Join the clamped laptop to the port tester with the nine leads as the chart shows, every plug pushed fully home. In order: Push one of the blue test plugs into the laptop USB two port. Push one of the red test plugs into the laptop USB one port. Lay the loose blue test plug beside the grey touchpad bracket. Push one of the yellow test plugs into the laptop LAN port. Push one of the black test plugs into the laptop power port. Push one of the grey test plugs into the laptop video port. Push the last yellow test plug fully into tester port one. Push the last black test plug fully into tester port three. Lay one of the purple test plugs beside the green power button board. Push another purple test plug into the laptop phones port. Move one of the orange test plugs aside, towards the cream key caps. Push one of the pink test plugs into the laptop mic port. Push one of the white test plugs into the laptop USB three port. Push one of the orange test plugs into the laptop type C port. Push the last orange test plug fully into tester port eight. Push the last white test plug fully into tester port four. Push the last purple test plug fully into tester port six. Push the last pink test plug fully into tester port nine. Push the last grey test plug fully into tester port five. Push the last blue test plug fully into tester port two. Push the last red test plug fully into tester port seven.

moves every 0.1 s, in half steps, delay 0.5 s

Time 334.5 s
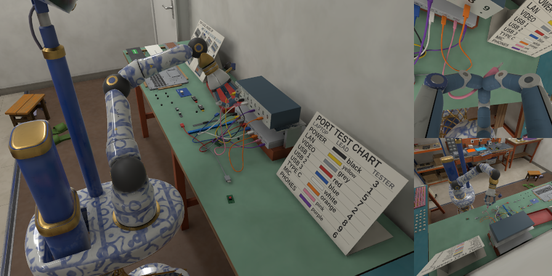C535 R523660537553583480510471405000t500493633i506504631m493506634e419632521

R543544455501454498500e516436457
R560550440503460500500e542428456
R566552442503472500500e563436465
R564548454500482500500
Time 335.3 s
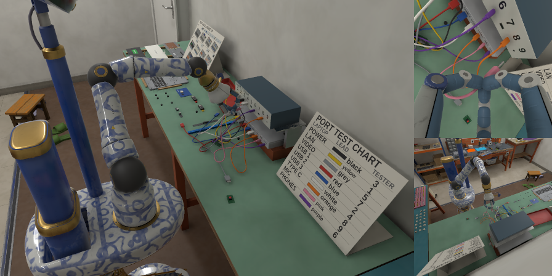C535 R527672540555582518566471431000t500493633i506504631m493506634e413616508

Rt500515488i484490486m519486481
Rm519487481
R508504503
R518512506503502502500
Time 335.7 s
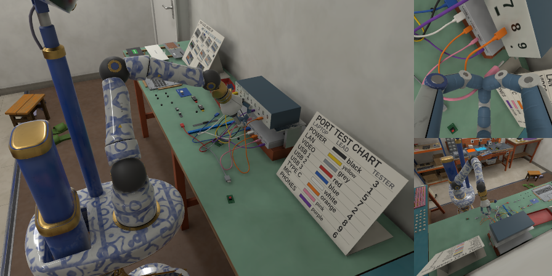C535 R536680534554582520570471435000t500493633i506504631m493506634e425610505

R530518513503506505500
R539522515503506505500
R539522518503506505500
R535516514t500516486i483490484m520486479
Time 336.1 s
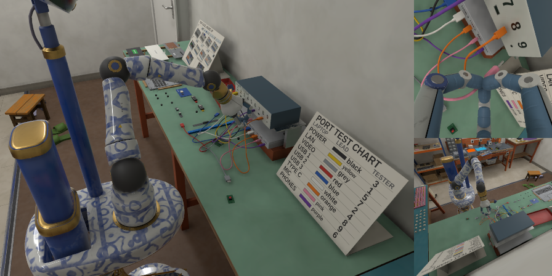C535 R537680534554582520570471434000t500493634i506504631m493506634e425609505

R524508508t500518484i481489481m522485476
Rt500517485i482489482m521485477
Rt500515488i484490486m519487481
hold
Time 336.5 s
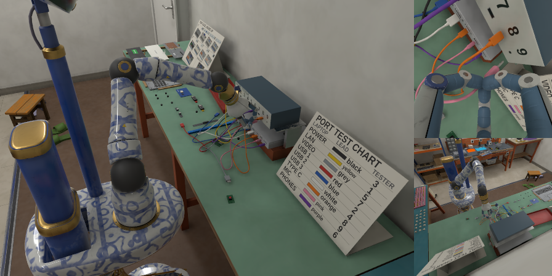C535 R543684537552583520568474431000t500493634i506504631m493506634e432612509

hold
R502500501502504504500
R505498504503510510500
R508498503504510511500
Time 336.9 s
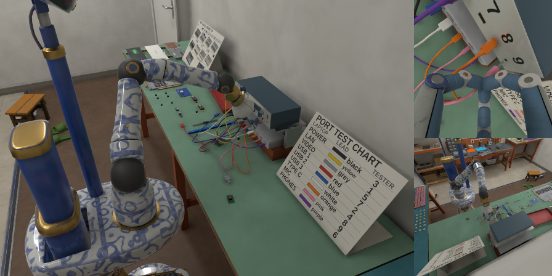C535 R547686538551584520567475430000t500493633i506504631m493506634e437614511

R509500502502506507500
R508502499
R507504501
R510504500
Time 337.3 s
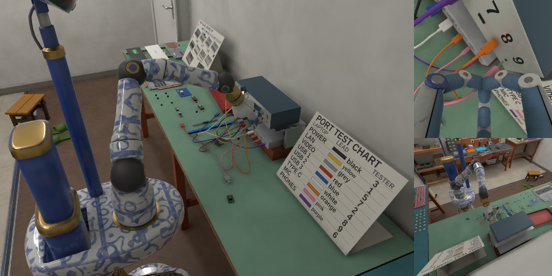C535 R547686538550584520567477429000t500493634i506504631m493506634e437614511

R510500503
R509498505
R512498504t500517486i482489483m521485478
R515500504t500519484i480488480m523484475
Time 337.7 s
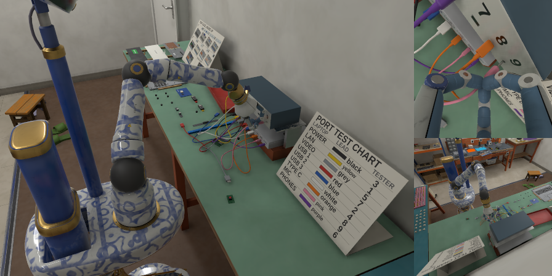C535 R549686539547586519565481426000t500493634i506504631m493506634e440616512

R513500505t500521482i478487477m525483472
R515500507
R518500506
R502502501500500500500
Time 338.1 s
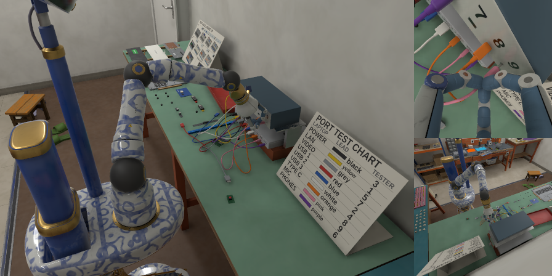C535 R550686539547586519565481426000t500493634i506504631m493506634e442617513

R500500500
Rm525483471
hold
hold
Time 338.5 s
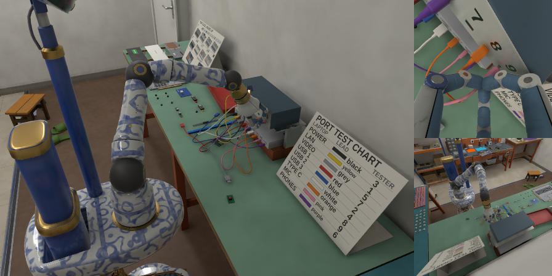C535 R551686540547586519565481426000t500493634i505504631m493506634e444617513

hold
R500500500501500498500
R498500499
hold
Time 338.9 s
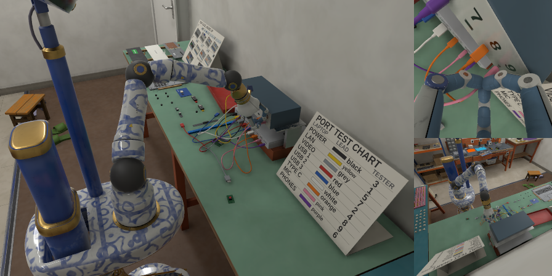C535 R551686540547586519565481426000t500493634i506504631m493506634e443617513

Rt500518485i481489482m522485477
Rt500516487i484490485m520486480
hold
hold
R500500500499500502500
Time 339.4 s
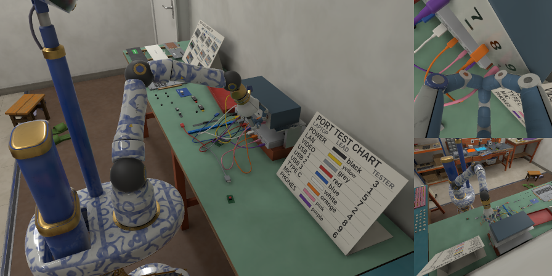C535 R551686540547586519565481426000t500493634i506504631m493506634e443616513

hold
R504500501
R508500503
R512500504t500517486i483489483m521486478
R513500505t500519484i481488480m523484475
R518500506t500520482i479487478m525483472
R522502507t500521481i478487476m525483470
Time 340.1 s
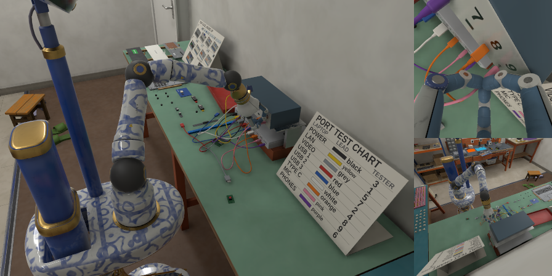C535 R551686540547586519565481426000t500493634i506504632m493506635e443617513

R504502501500500500500
Rm526483471
hold
R498498499
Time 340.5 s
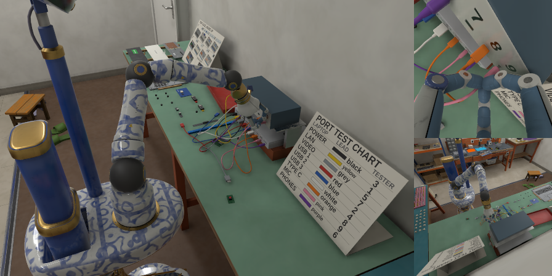C535 R551686540546587519565481426000t500493634i505504631m493506635e444617513

hold
hold
R497498498
R494498498501500498500
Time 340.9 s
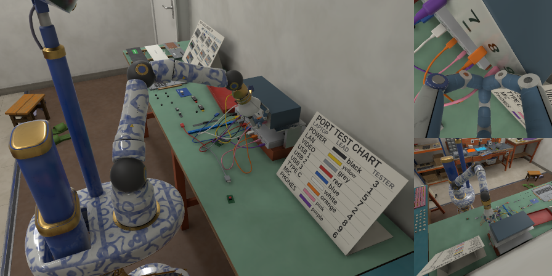C535 R552686540546587518565481426000t500493634i506504631m493507635e444617513

hold
R494500498
hold
hold
hold
